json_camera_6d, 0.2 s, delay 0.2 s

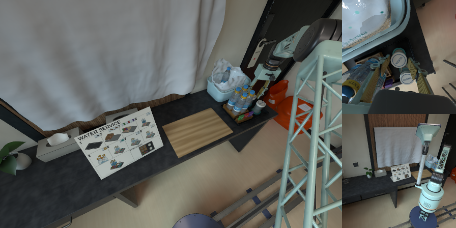R 654 -155 1065, 0 65 76, 99 10 -8, 72. Base. Camera 820, 0 -65 -76
{"arm": {"position": [0.654, -0.155, 1.065], "rotation": [0.130, -0.755, 0.643, 0.992, 0.098, -0.085], "gripper": 0.072}, "base": [0.000, 0.000, 0.000]}

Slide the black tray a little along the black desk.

{"arm": {"position": [0.654, -0.161, 1.045], "rotation": [0.181, -0.749, 0.638, 0.983, 0.138, -0.118], "gripper": 0.032}, "base": [0.000, 0.000, 0.000]}
